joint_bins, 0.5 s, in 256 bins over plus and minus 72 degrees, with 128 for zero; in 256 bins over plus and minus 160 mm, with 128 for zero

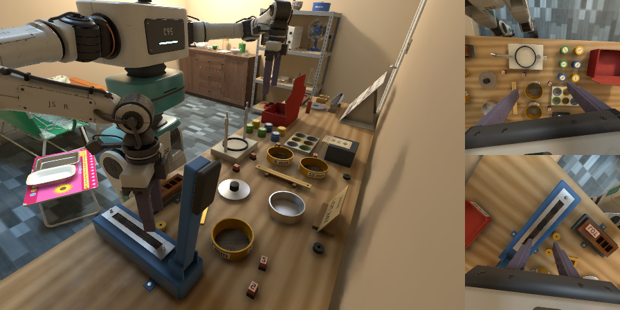R joints 76 83 -93 116 81 -76 12, 356 -401 105, 0 0 -100, -37 93 0, 54. L joints 93 46 -77 101 95 -105 56, 458 224 288, 0 0 -100, 0 100 0, 128. Torso joints 409. Base. Camera 658 -700 524, -30 80 -52, 92 38 5

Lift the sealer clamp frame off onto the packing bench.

122 136 128 128 127 134 172 108 128 128 128 128 128 128 128 255 128 128 128 128
